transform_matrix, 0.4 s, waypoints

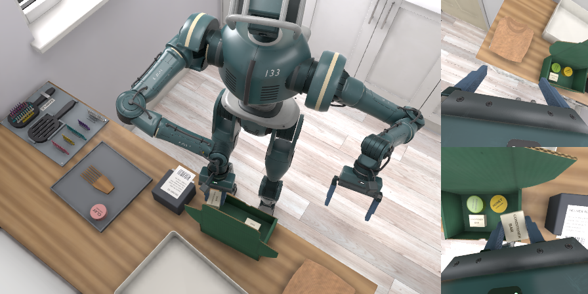R 409 -1 133, 30 4 -95, 14 -99 0, 43. L 340 399 282, 55 0 -83, 1 -100 1, 110. Base. Camera 902 234 1380, -47 -21 -86, -40 92 0
right matrix: 0.943 0.136 0.303 0.409 0.130 -0.991 0.038 -0.001 0.305 0.003 -0.952 0.133; gripper: 0.043
left matrix: 0.835 0.005 0.551 0.340 0.008 -1.000 -0.002 0.399 0.551 0.006 -0.835 0.282; gripper: 0.110
base: 0.000 0.000 0.000

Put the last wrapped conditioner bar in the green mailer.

right matrix: 0.949 -0.082 0.305 0.398 -0.078 -0.997 -0.024 0.060 0.306 -0.001 -0.952 0.109; gripper: 0.041
left matrix: 0.834 0.005 0.551 0.340 0.008 -1.000 -0.003 0.399 0.551 0.006 -0.834 0.282
